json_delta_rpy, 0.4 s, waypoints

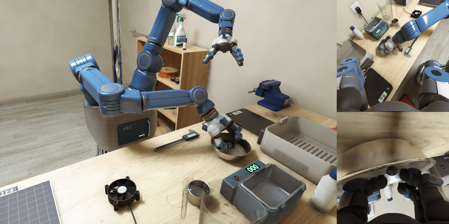R 648 178 46, 65 36 -67, -18 93 32, 19, tips 0 -21 108, 16 20 110, -15 20 109. L 444 288 302, 53 -52 -67, -78 -62 -14, 115, tips 0 72 116, 15 -71 117, -15 -71 117. Camera 1033 -416 495, -72 53 -46, 57 82 6

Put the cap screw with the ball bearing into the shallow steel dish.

{"right": {"position": {"x": -27.6, "y": -15.0, "z": 57.2}, "rotation": {"roll": 0.0, "pitch": 0.0, "yaw": 0.1}, "grip": 0.39, "thumb": {"thumb_x": 0.0, "thumb_y": -13.0, "thumb_z": 0.0}, "index": {"index_x": 0.0, "index_y": 13.0, "index_z": 0.0}, "middle": {"middle_x": 0.0, "middle_y": 13.0, "middle_z": 0.0}}, "left": {"position": {"x": -0.4, "y": -0.1, "z": 0.3}}}
